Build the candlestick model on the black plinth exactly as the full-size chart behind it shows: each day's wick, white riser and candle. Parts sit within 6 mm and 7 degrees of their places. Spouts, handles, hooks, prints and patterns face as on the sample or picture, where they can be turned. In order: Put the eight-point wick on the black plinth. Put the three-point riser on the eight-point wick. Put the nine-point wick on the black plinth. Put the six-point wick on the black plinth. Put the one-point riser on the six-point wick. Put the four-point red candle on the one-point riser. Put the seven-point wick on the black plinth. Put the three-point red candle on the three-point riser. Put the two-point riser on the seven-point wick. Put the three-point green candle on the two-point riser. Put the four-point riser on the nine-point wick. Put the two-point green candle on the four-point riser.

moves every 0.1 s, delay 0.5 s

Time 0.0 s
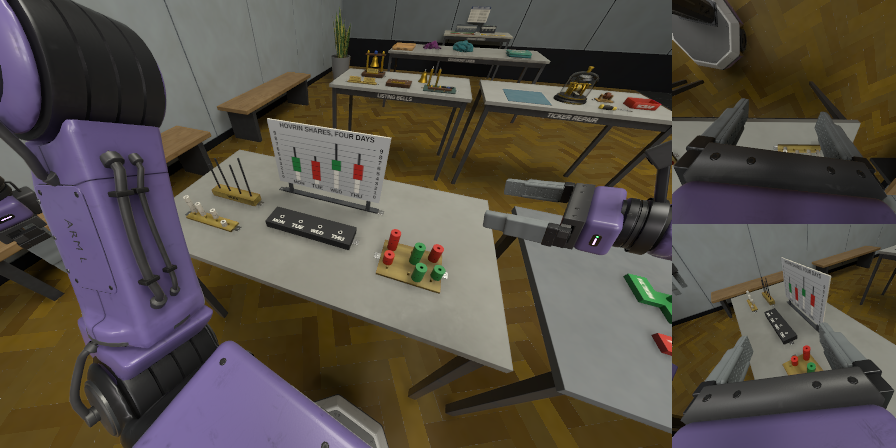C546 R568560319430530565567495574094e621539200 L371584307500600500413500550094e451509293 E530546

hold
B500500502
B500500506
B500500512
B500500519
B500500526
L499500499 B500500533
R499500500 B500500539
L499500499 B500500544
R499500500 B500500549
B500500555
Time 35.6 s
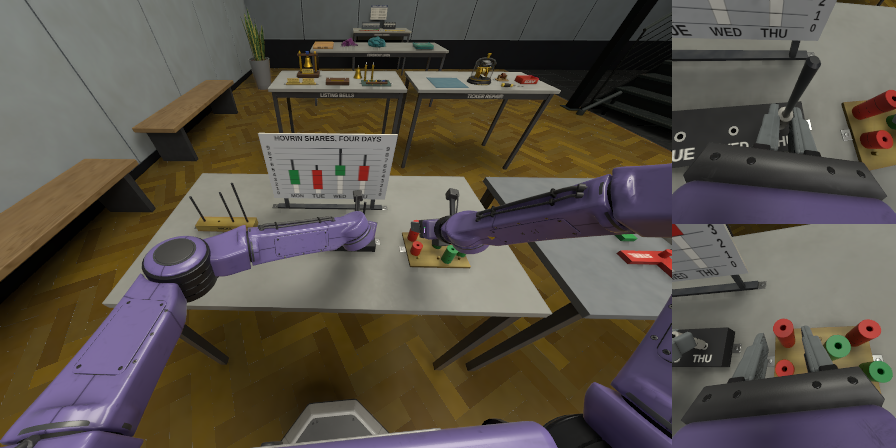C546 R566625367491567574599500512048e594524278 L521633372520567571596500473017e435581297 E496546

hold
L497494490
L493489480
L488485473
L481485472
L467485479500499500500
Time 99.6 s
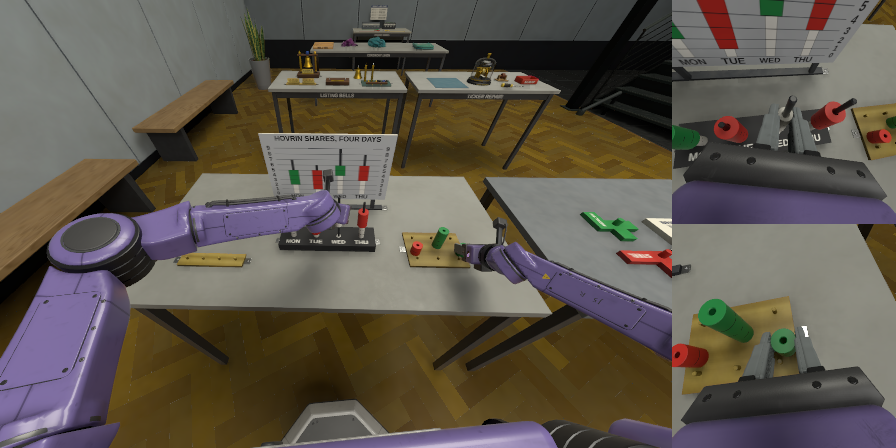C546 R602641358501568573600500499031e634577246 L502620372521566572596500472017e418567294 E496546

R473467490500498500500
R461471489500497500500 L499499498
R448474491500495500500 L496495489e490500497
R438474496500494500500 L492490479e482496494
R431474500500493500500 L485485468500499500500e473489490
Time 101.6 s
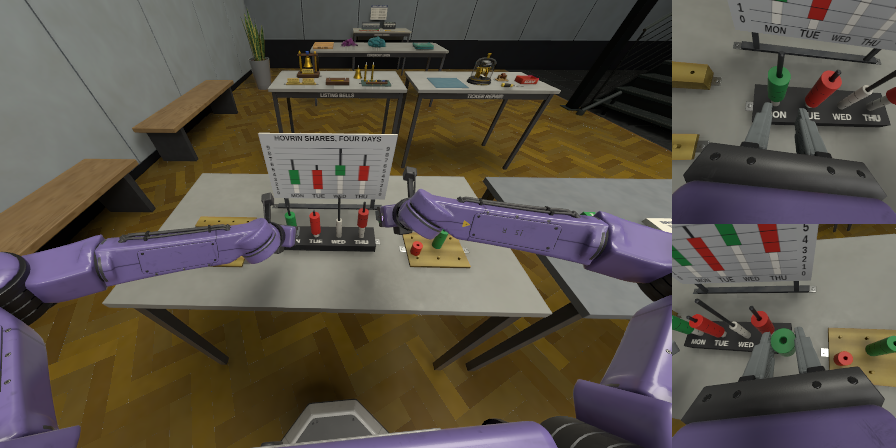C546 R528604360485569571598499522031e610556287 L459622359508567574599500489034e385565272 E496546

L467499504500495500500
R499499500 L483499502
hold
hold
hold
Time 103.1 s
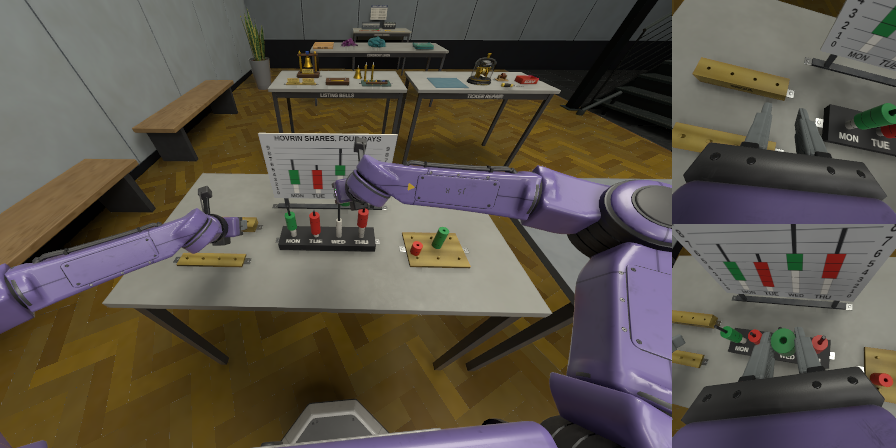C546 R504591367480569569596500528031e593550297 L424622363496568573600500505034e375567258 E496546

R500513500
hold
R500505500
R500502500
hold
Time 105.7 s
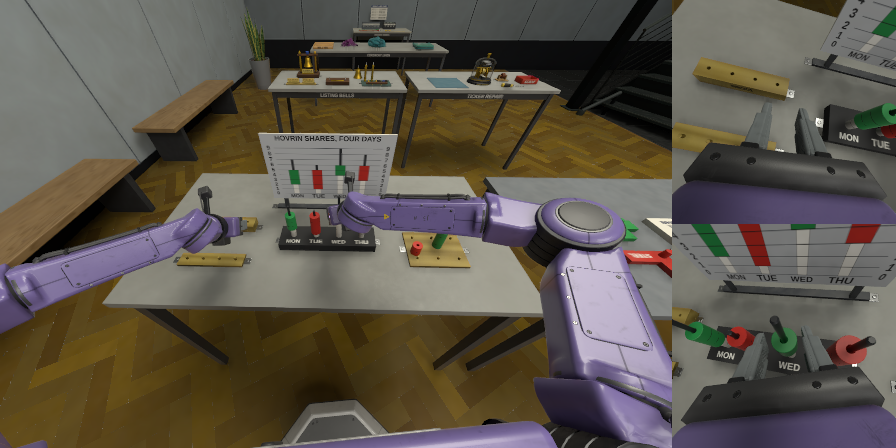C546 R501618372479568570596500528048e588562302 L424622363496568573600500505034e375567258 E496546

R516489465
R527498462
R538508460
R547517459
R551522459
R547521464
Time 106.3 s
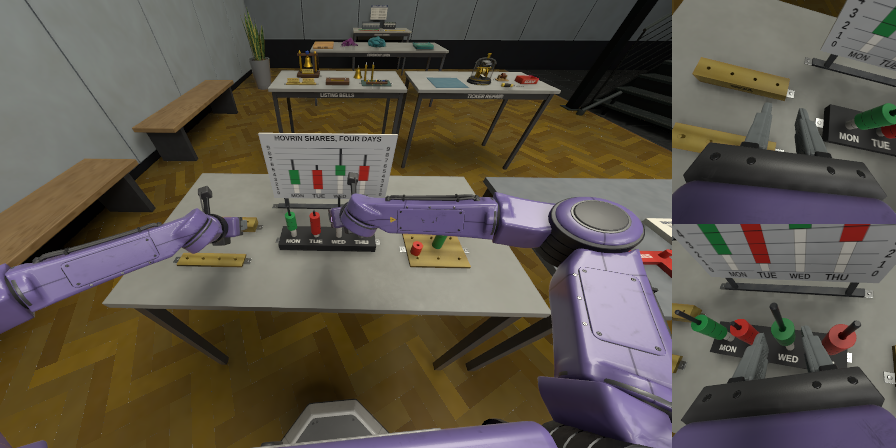C546 R503615365479568570596500529048e593560300 L424622363496568573600500505034e375567258 E496546

R538518471
R524512481
hold
hold
hold
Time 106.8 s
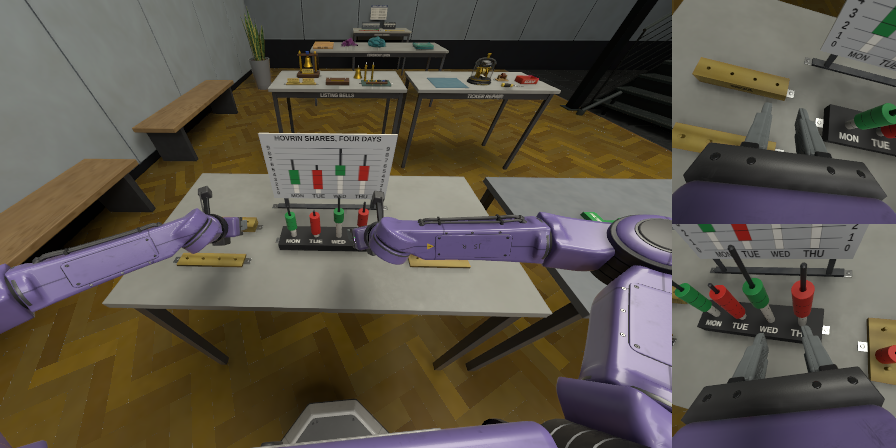C546 R520619350479568570596500529048e610562289 L424622363496568573600500505034e375567258 E496546

hold
hold
hold
hold
hold
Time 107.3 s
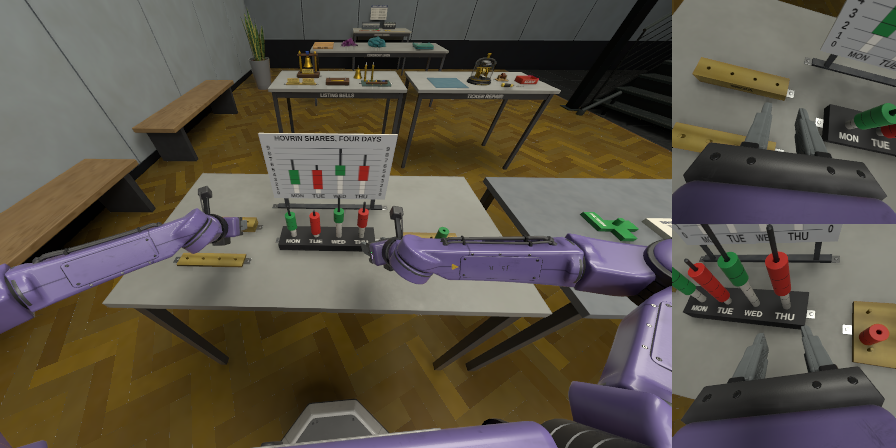C546 R526622345479568570596500529048e616564284 L424622363496568573600500505034e375567258 E496546

hold
hold
hold
hold
hold
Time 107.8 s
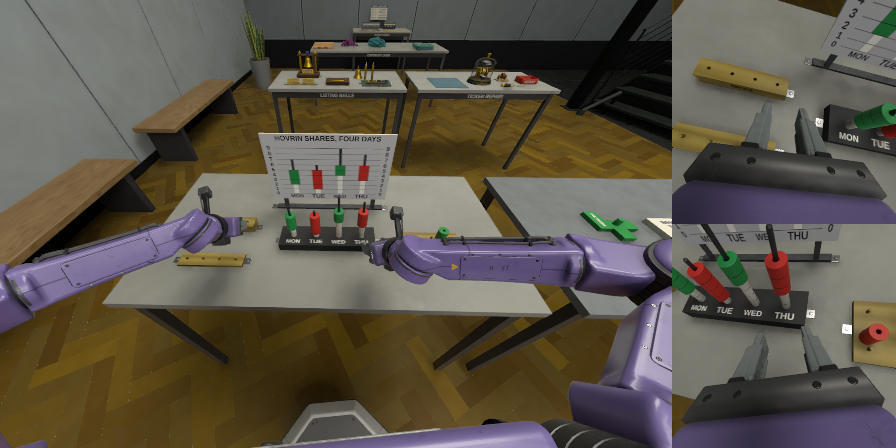C546 R526623345479568570596500528048e616564284 L424622363496568573600500505034e375567258 E496546

hold
hold
hold
hold
hold
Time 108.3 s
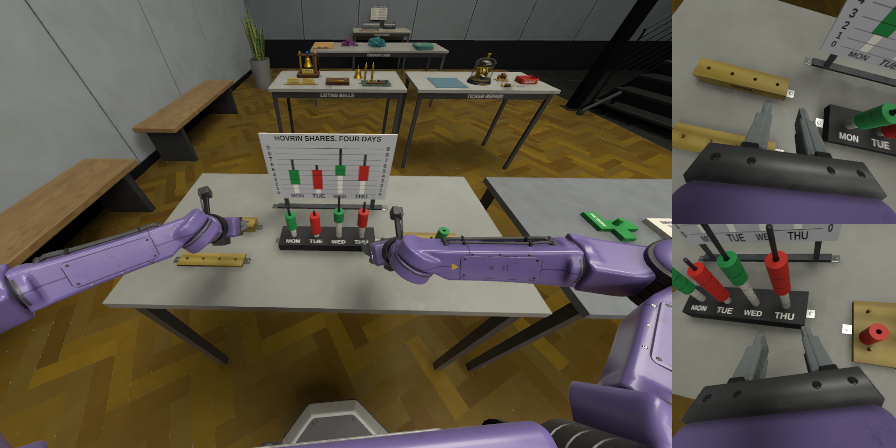C546 R526623345479568570596500528048e616564284 L424622363496568573600500505034e375567258 E496546

done
